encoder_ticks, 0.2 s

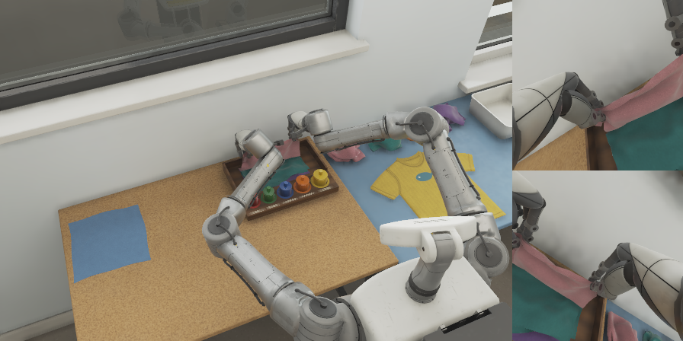R joints 110 35 -119 80 66 -40 91, 849 -59 139, 18 0 -98, 98 1 18, 0, tips 17 44 133, 26 53 135, 3 49 134, -11 49 131. L joints 75 35 -63 76 41 -67 61, 863 119 107, 17 0 -99, -98 -1 -17, 0, tips 17 -42 135, 25 -53 135, 7 -54 136, -12 -51 132. Torso joints 562. Base. Camera -309 536 1338, 64 -24 -73, -37 -93 -2
3301,2441,691,2962,2796,1592,3078,0,17,44,133,26,53,135,3,49,134,-11,49,131,2901,2451,1335,2913,2511,1286,2738,0,17,-42,135,25,-53,135,7,-54,136,-12,-51,132,562,0,0,2048

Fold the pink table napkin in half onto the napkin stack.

3293,2439,692,2965,2779,1591,3092,0,21,75,118,19,32,125,5,42,130,-11,52,131,2897,2451,1334,2911,2508,1290,2738,1,22,-78,117,19,-33,125,6,-41,129,-12,-52,132,562,0,0,2048
